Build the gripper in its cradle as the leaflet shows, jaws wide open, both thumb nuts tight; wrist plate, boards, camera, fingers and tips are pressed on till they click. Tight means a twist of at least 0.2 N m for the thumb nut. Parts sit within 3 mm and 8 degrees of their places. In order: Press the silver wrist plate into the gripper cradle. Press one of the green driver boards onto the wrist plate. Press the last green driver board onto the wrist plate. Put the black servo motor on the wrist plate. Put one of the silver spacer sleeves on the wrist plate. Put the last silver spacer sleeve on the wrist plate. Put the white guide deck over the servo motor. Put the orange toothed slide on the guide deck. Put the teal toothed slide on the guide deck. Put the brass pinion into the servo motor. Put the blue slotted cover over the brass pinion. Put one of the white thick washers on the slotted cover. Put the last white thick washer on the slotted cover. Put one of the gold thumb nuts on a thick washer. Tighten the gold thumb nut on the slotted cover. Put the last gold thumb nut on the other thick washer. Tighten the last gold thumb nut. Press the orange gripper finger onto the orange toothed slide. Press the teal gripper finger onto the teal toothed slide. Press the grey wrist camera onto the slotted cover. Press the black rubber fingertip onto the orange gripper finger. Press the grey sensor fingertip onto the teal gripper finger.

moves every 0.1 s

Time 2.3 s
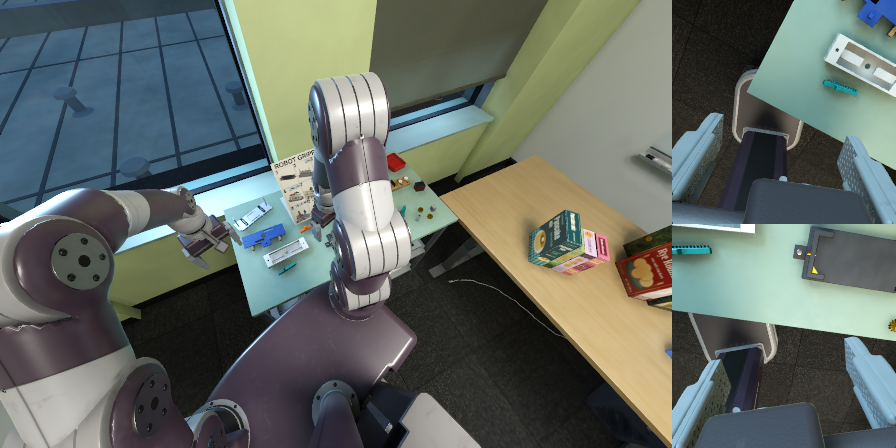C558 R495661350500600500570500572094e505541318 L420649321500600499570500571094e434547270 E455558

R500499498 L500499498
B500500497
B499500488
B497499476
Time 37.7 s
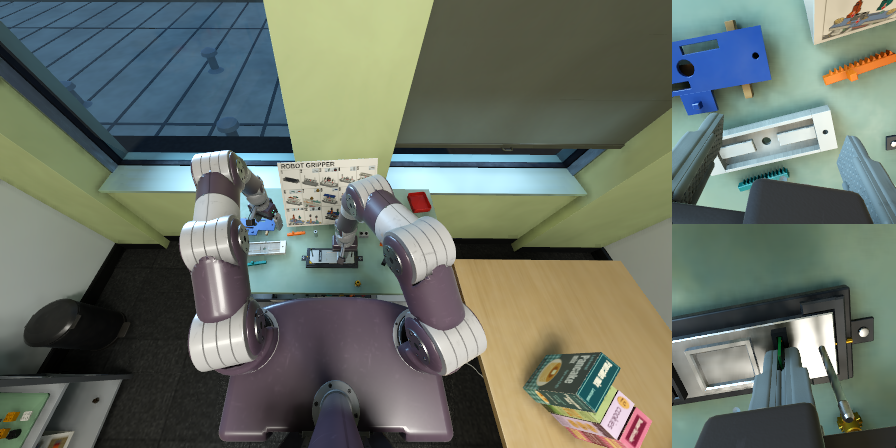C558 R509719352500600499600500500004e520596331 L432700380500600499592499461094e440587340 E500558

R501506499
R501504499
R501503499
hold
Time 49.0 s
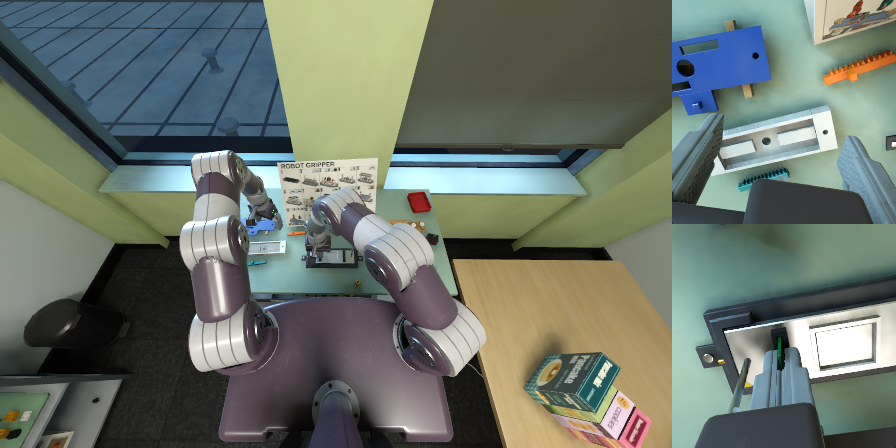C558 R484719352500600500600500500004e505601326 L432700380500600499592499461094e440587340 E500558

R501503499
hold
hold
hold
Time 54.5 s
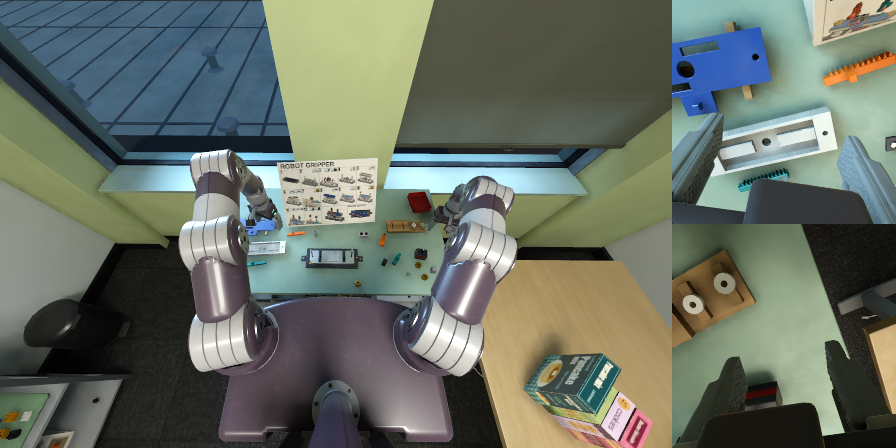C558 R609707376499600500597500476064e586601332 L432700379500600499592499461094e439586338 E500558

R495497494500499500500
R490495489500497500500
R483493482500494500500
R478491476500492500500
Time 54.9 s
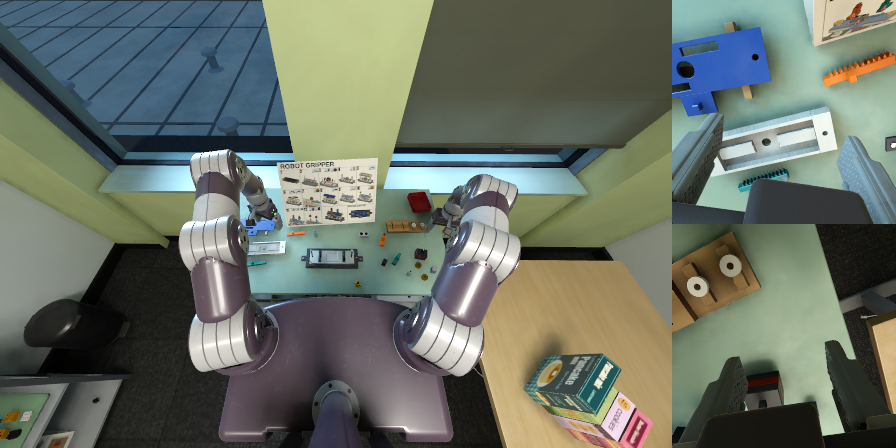C558 R605706372500600500598500480064e584596331 L432700379500600499592499461094e439586338 E500558

R473491471500490500500
R472493470500489500500
R475499473500490500500
R480504478499493500500
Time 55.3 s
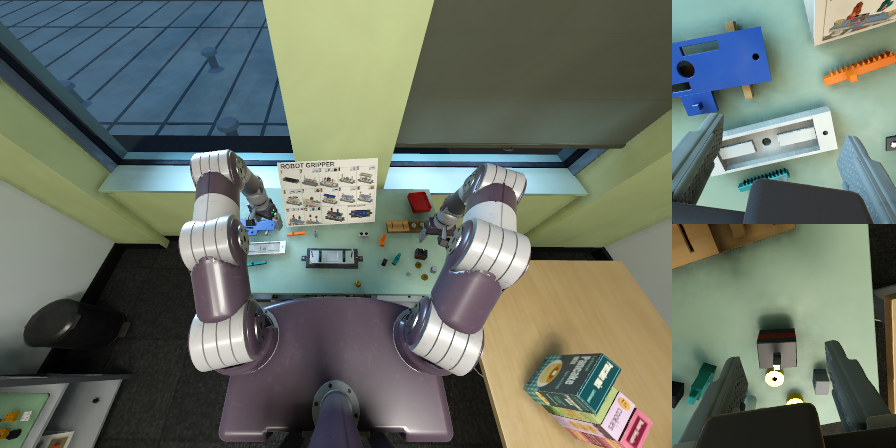C558 R595704361500600501600500495064e580586328 L432700379500600499592499461094e439586339 E500558

R488508487499496501500
R495509495500498501500
R499507498
hold
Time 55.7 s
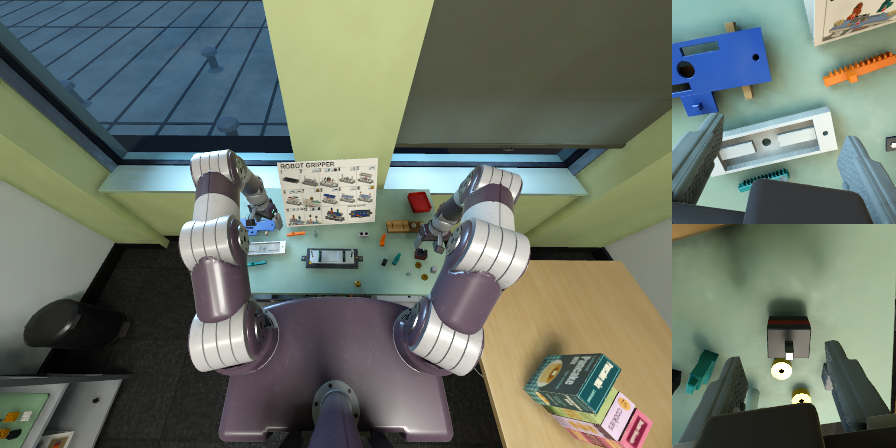C558 R592707357499600500600501499064e579587328 L432700379500600499592499461094e439586339 E500558

hold
hold
R500502497500504500500
R501507496500509500500
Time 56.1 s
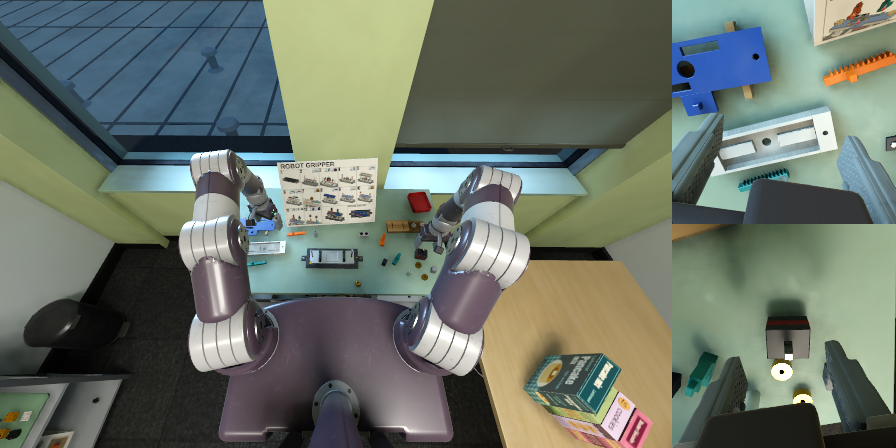C558 R592708357499600500600501495064e579588328 L432700379500600499592499461094e439586339 E500558

R502517495500513500500
R502525494500514500500
R501528495500509500500
R500527498
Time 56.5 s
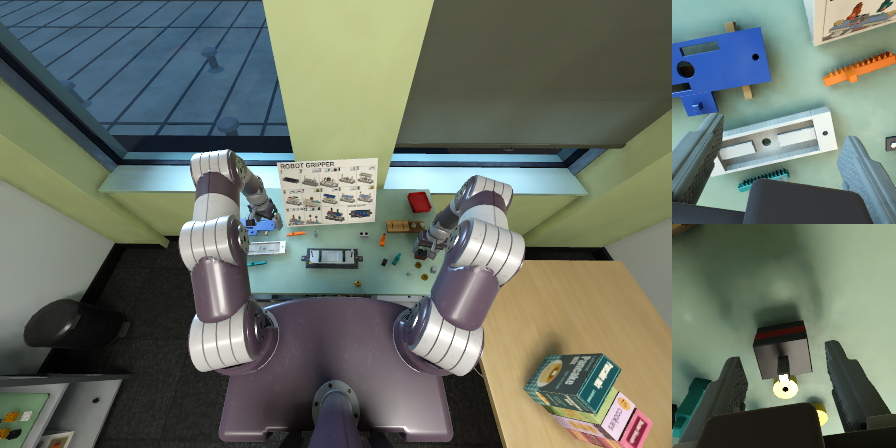C558 R593719355499600500598501480064e581596329 L432700379500600499592499461094e439586339 E500558

R499521499
R499514499
R500506499
hold
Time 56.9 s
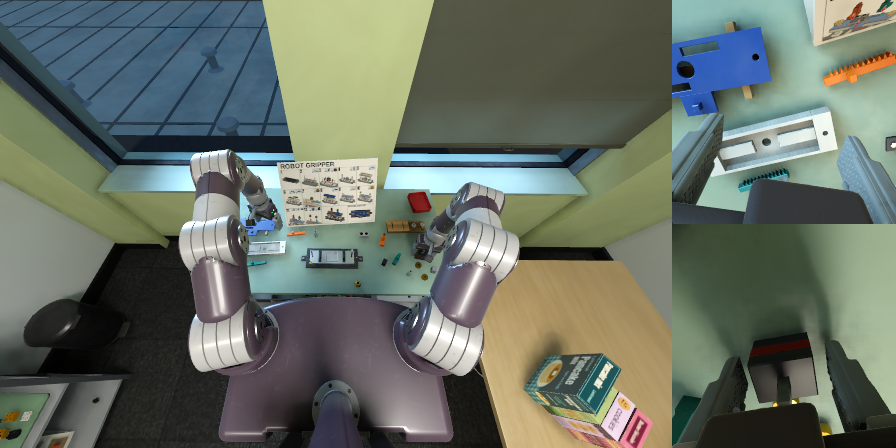C558 R593724355499600500598501480064e581602330 L432700379500600499592499461094e439586338 E500558

hold
R499499499500500500460
R499499499500500500460
R500499500500500500460
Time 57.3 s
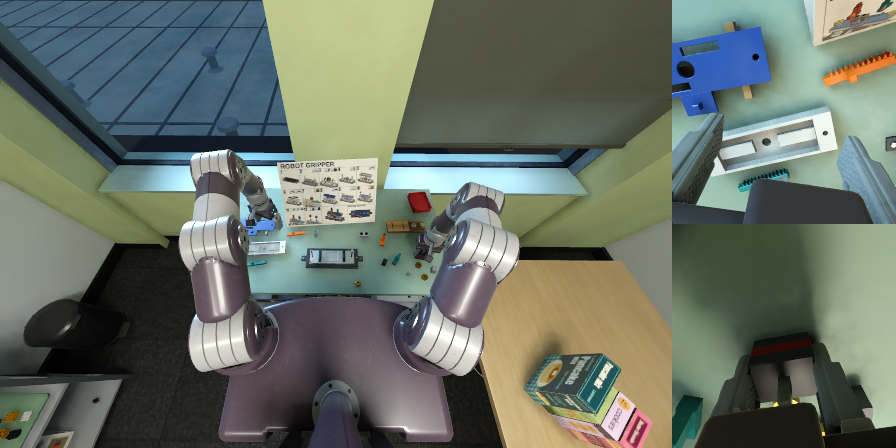C558 R592724355499600500598501480043e581602330 L432700379500600499592499461094e439586339 E500558

R500499500500500500490
R500499499500500500490
R500499499500500500490
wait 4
R499492499
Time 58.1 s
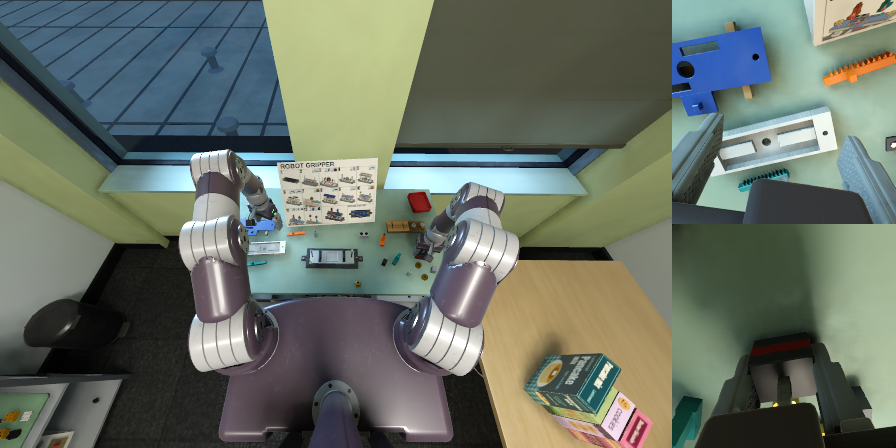C558 R593724355499600499598501480043e581602330 L432700379500600499592499461094e439586339 E500558

R498484499
R494475499500499499500
R488468498
R476462498500498500500
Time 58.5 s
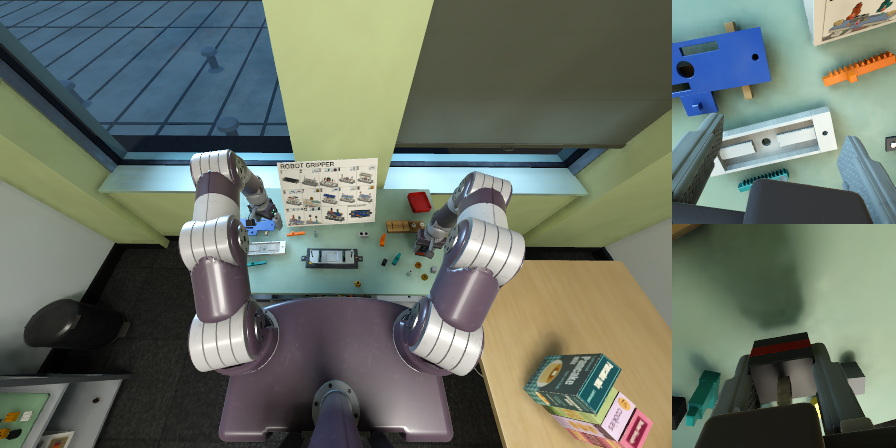C558 R589713355500600500598500481043e578593329 L432700379500600499592499461094e439586338 E500558

R463461498500498501500
R453464498500497501500
R447469497499497501500
R443474497499496501500
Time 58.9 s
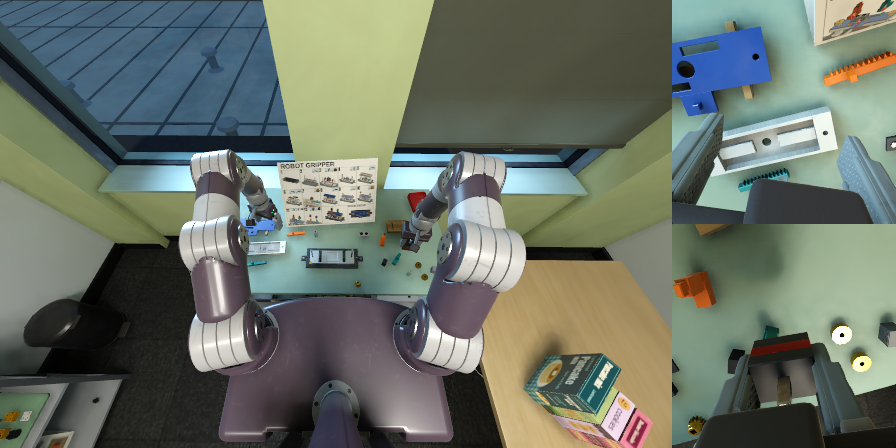C558 R570699355501600500599499485043e566578328 L432700379500600499592499461094e439586339 E500558

R441479497499496501500
R440484496500496501500
R440488496500496501500
R438492496499496501500
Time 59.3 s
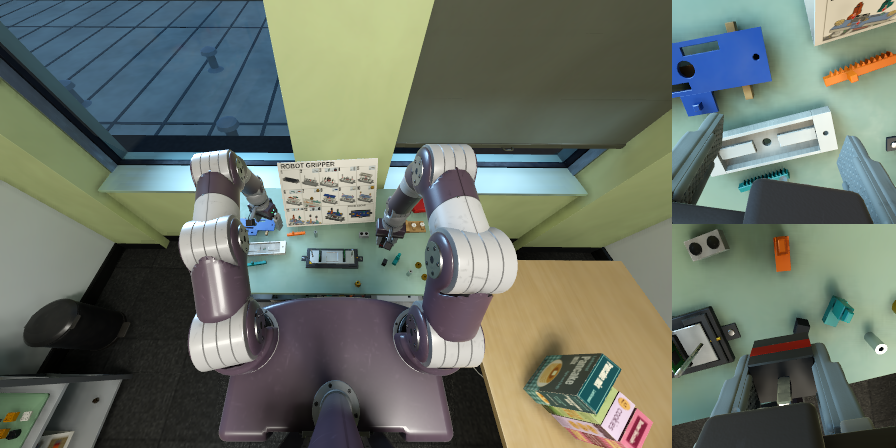C558 R545693354501600500600499491043e548571326 L432700379500600499592499461094e440586339 E500558

R437495497499496501500
R438500497500497501500
R438504497500497502500
R439510497500496502500
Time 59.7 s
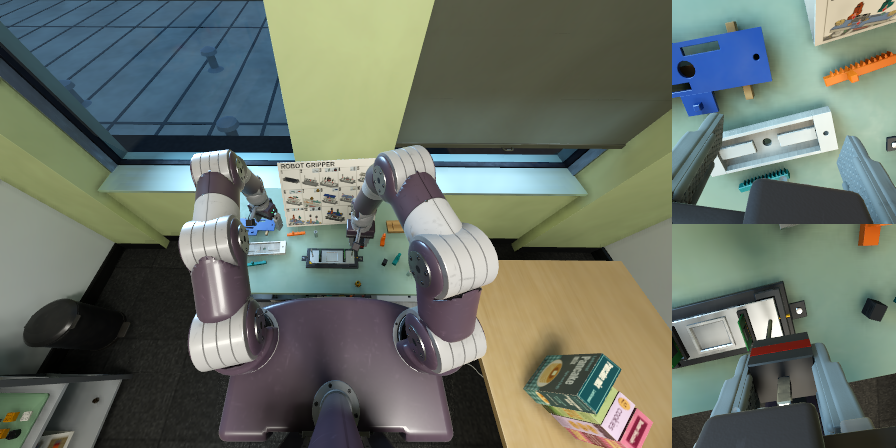C558 R519694352501600500600499496043e531572324 L432700379500600499592499461094e440586339 E500558

R441517497
R448526497500497501500
R458532497500497501500
R474535498
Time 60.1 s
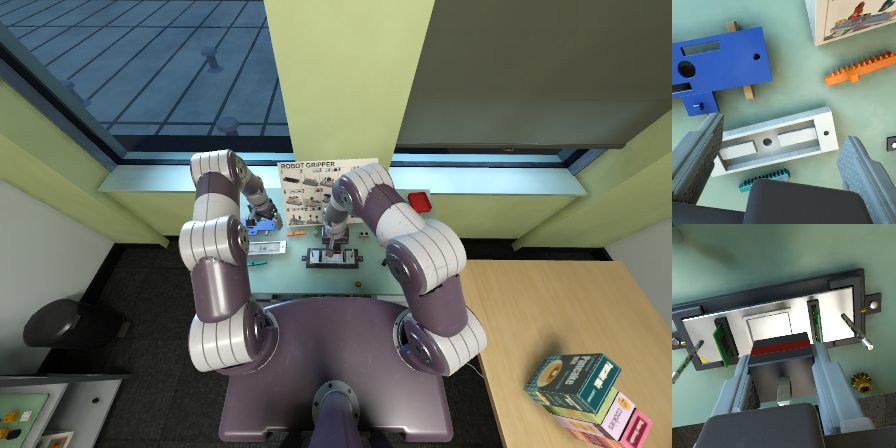C558 R499705351501600499600499500043e516583325 L432700379500600499592499461094e440586339 E500558

R487533498
R495525499
R499517499
R500508499
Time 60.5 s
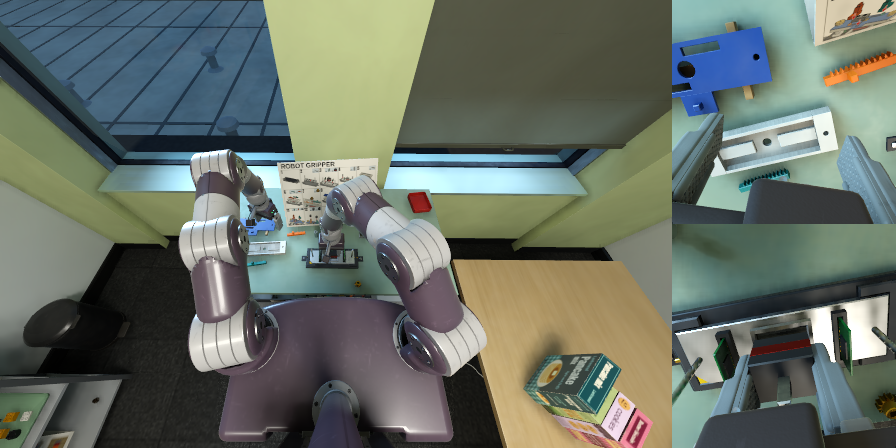C558 R497715351500600499600500500043e513594326 L432700379500600499592499461094e440586338 E500558

hold
hold
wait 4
R502499499
hold
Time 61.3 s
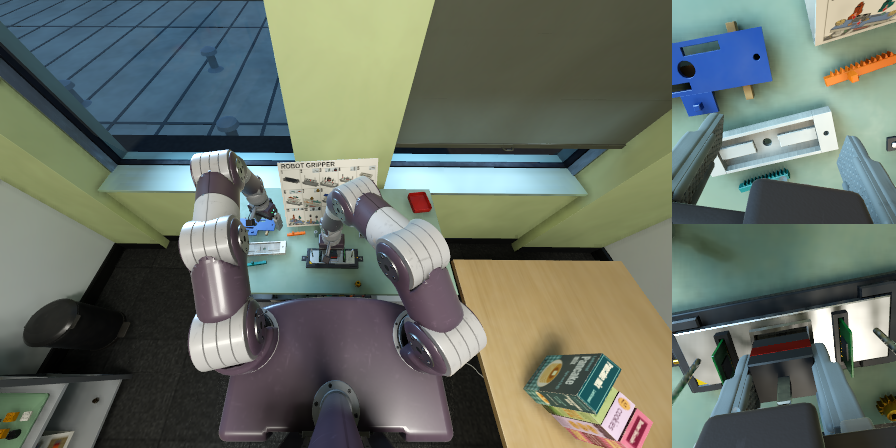C558 R497715351500600499600500500043e513594326 L432700379500600499592499461094e440586339 E500558

hold
hold
R500502498500499500500
R500504498
R501503498
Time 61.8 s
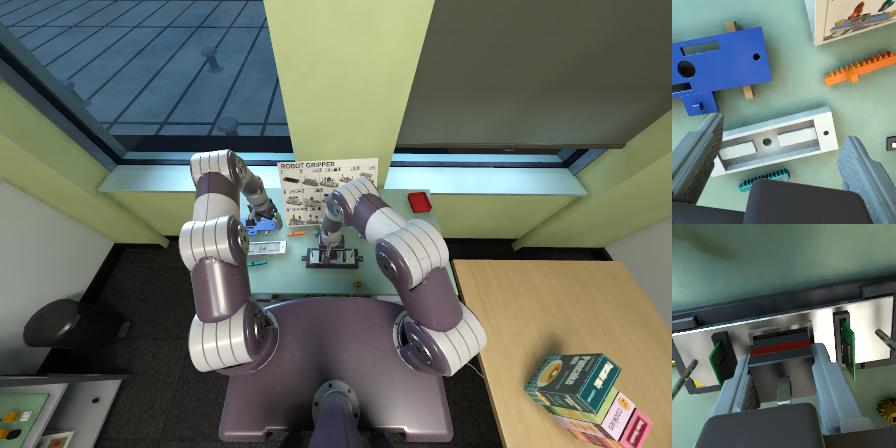C558 R497717351500600499600500501043e512595327 L432700379500600499592499461094e440586339 E500558

R501502500
hold
R501501500
R501503500
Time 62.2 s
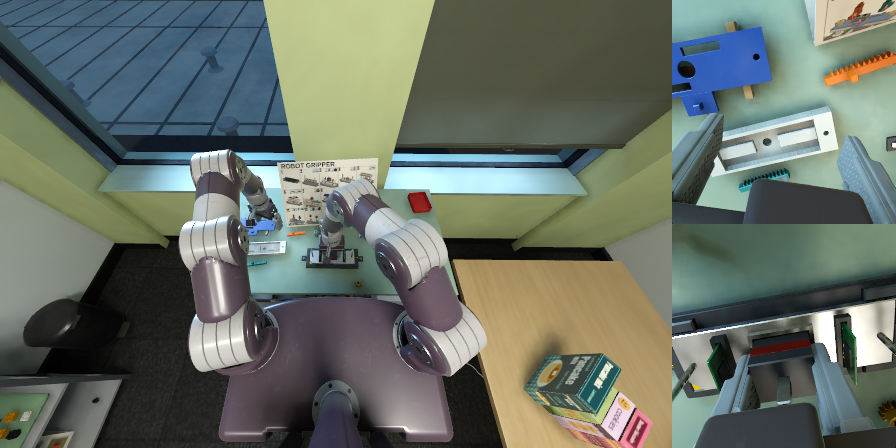C558 R497718351500600499600500501043e512596327 L432700379500600499592499461094e440586339 E500558

R501504499
R501502499
R501501499
hold
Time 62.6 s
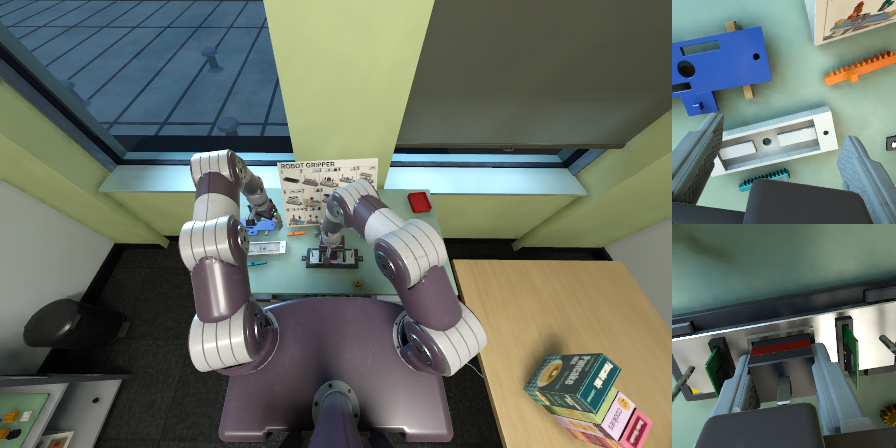C558 R497719351500600499600500501043e512597327 L432700379500600499592499461094e440586339 E500558

hold
R501501499500500500513
hold
hold
hold
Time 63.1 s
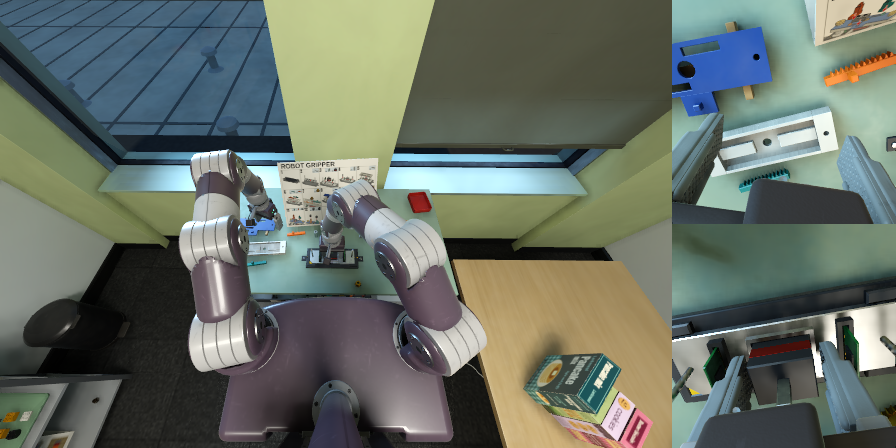C558 R497719351500600499600500501056e512598327 L432700379500600499592499461094e440586339 E500558

R500495499 L505499499500500500460
R501487498 L513499499500501500460
R501478498 L526501500500504500460
R501469499 L539502501500506500479
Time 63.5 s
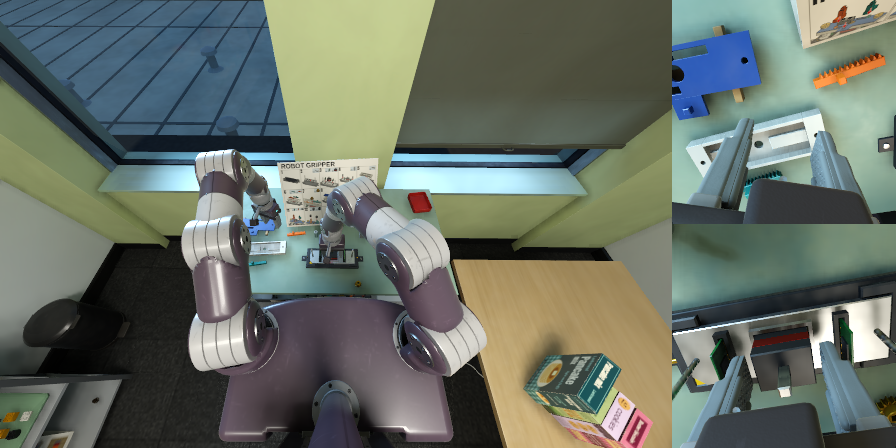C558 R497715351500600500600500501056e513593326 L437701379501600499591499459048e443586339 E500558

R507464498500497500500 L550503501500509500500
R517462496500490500500 L557505502501511500500
R526462495500483500500 L561507502501512500500
R533462493500477500500 L561508502500512500500
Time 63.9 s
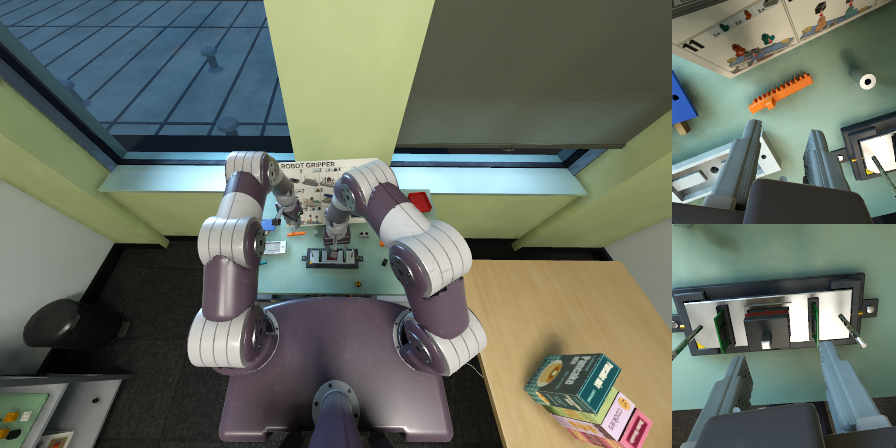C558 R503699350499600500599501514056e518578323 L460703380500600499584500446036e458588341 E500558

R536464493500472499538 L554509502500511499500
R536465492499469499500 L545511501500508499500
R535467492499468499500 L531512501501505499500
R534468493500468499500 L516513500
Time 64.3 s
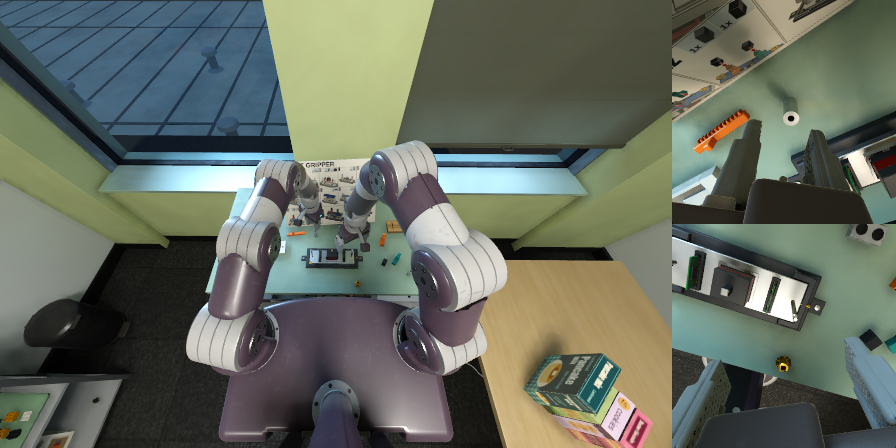C558 R517684348499600500584501554094e529564318 L478708381499600499577500436036e470594341 E500558

R534469493500468499500 L505510499
R535468492499467499500 L501505499
R535469492499467499500
R536468492500468499500
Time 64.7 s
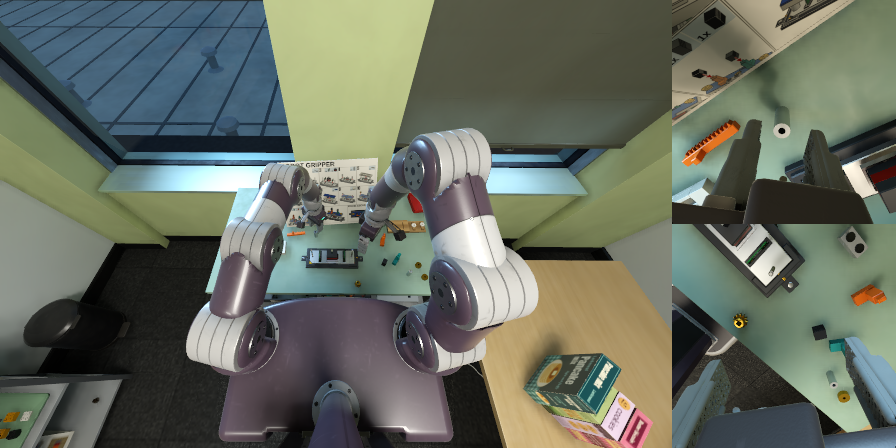C558 R532671345499600500550501587094e540553310 L480711381500600499576499436036e471597341 E500558

R536468492500470499500
R536469492500473499500
R533472493500477499500
R529475494500482499500
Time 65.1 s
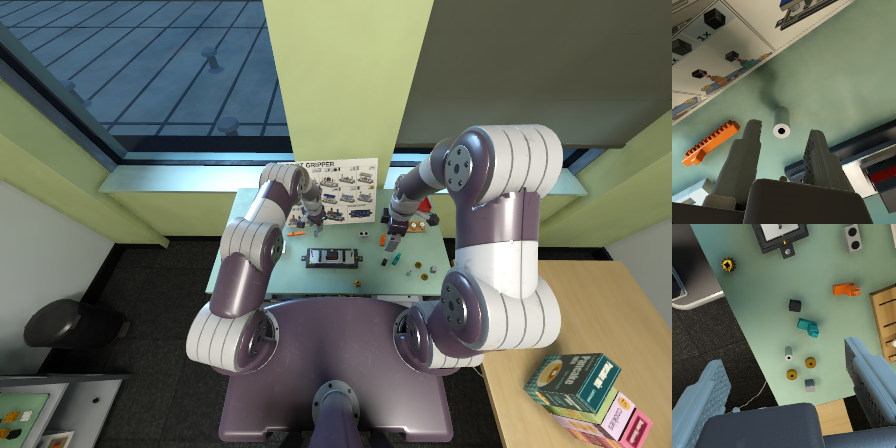C558 R546658343498600501513500599094e548545300 L480711381500600500576499436036e470597341 E500558

R522480495499487499500
R516486496499492499500
R509492497499496499500
R504496498
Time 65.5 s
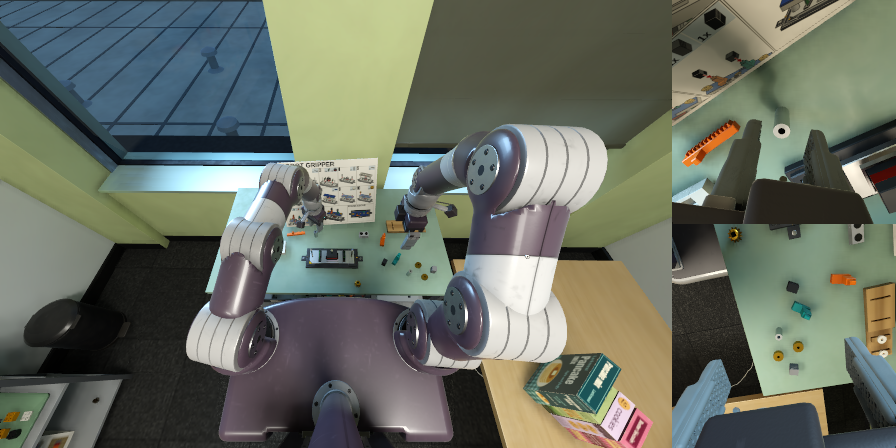C558 R553652341499600500500500600094e551542296 L480711381500600500576500436036e470597341 E500558

hold
hold
hold
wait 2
R498500500 L498499500
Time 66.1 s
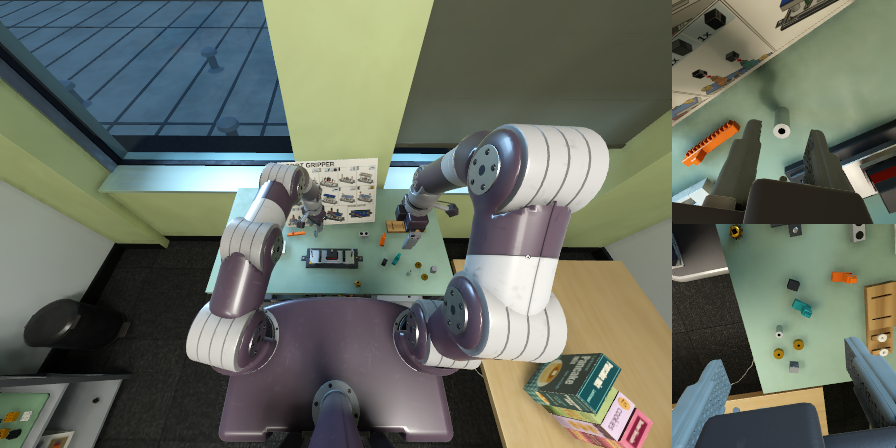C558 R554652341499600499499501600094e551542296 L480711381500600500576500436036e470597341 E500558

hold
R499499499
hold
hold
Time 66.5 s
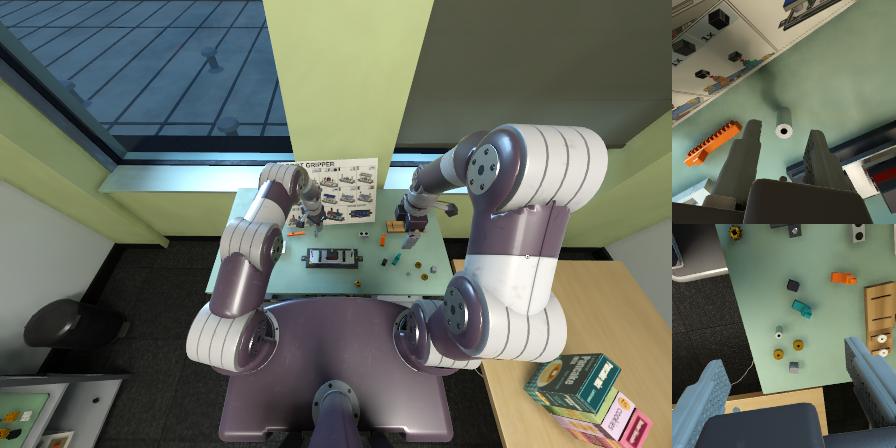C558 R553652341499600499499501600094e551542296 L479711381500600500576500436036e470597341 E500558

L498505496
L497513493
L497521494
L498525496
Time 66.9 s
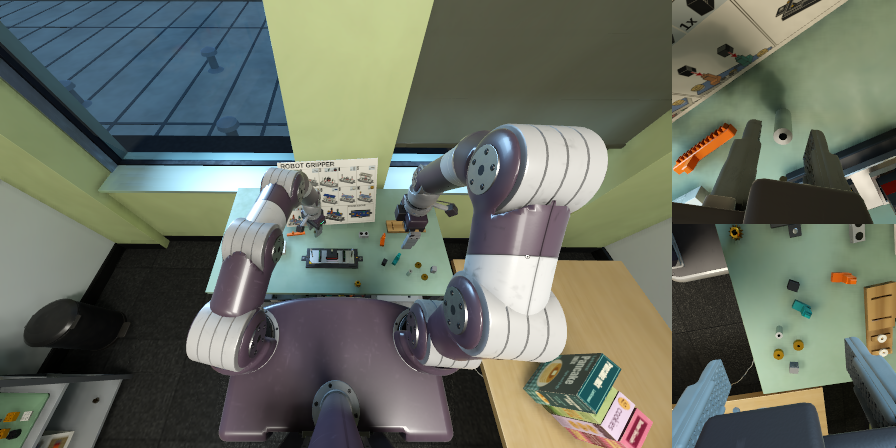C558 R553652342499600499500501600094e551542296 L478718380500600499576499435036e470601342 E500558

L499521498
L499515499
hold
L500502498
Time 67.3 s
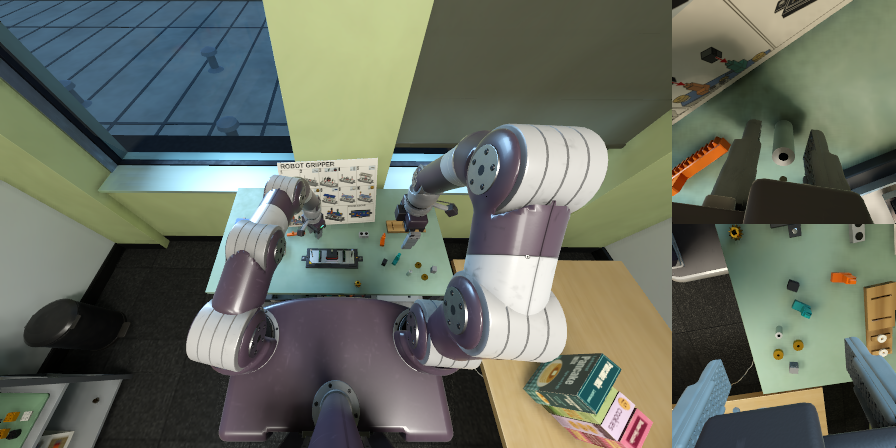C558 R553652341499600499500501600094e551542296 L478723379500600499576499436036e470608342 E500558

L500499499
L500499499500500500464
hold
hold
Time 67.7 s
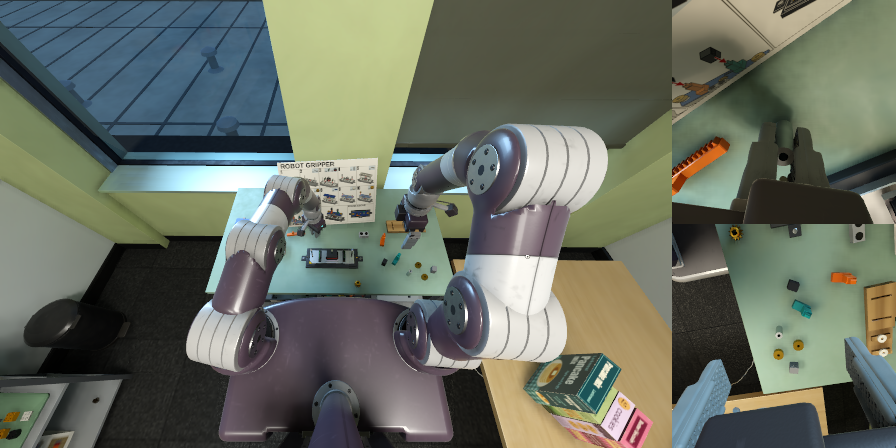C558 R553652341499600499500501600094e551542296 L478724379500600499576499436015e470608342 E500558

hold
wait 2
L499492498
L499484496500498500500
L499475489500495500500
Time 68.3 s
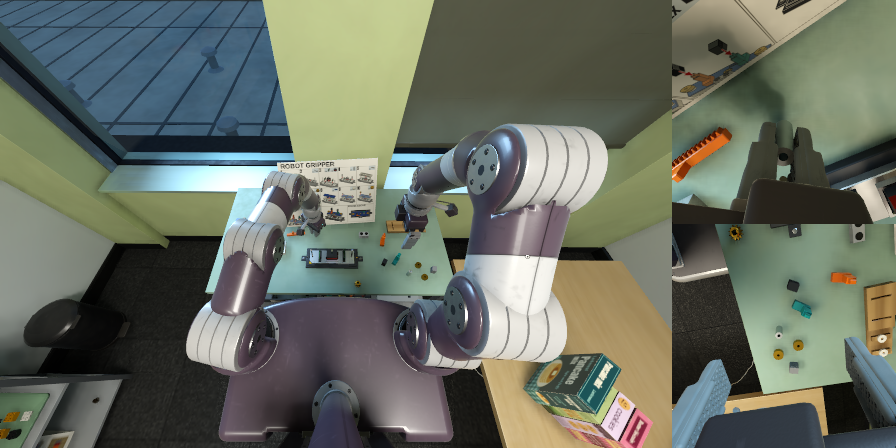C558 R553652341499600499500501600094e551542296 L478719378500600500578500437015e470604342 E500558

L498468480500491500500
L497462471499487500500
L497458464499483500500
L497459461499481500500
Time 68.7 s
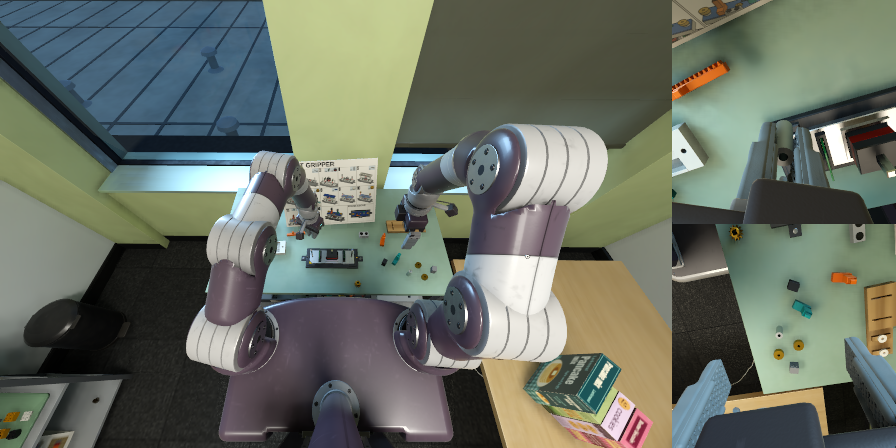C558 R553652341499600499500501600094e551542296 L477703366500600501589500454015e470586337 E500558

L497463459499482500500
L497476462498486500500
L497489468498490500500
L498502479499494500500
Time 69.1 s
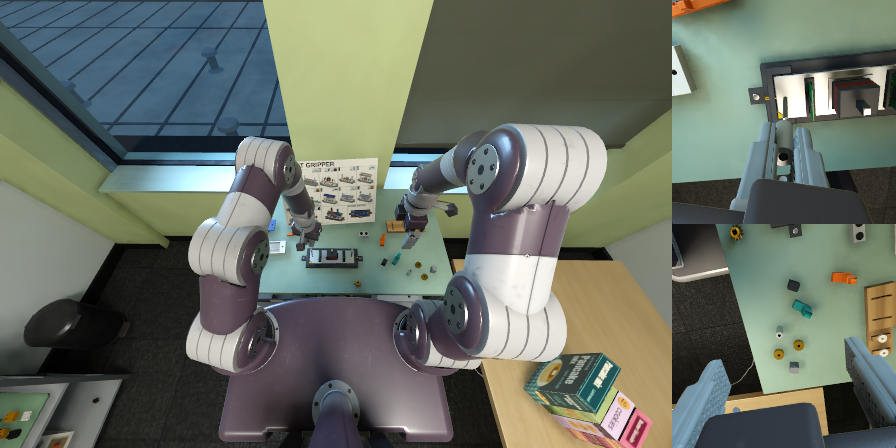C558 R553652342499600499500501600094e551542296 L476695353500600500596500472015e470572330 E500558

L499509491499497500500
L500508497
hold
hold
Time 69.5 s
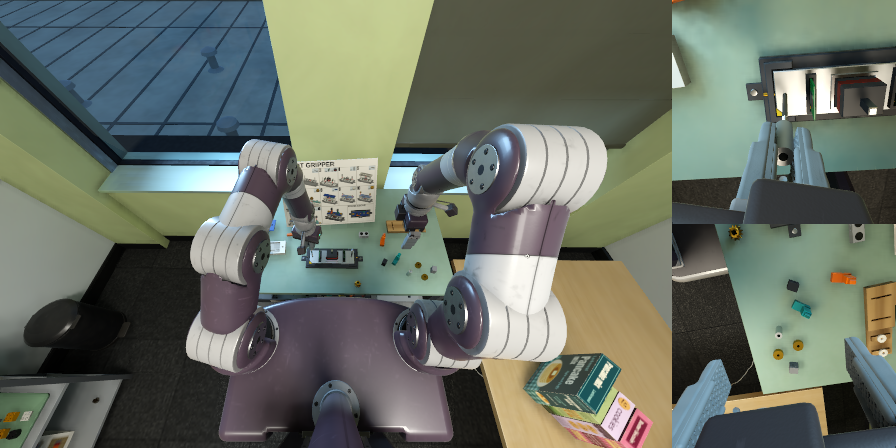C558 R553652342499600499499501600094e551542296 L476698351500600499596499473015e470574330 E500558

hold
hold
hold
hold
L500501500
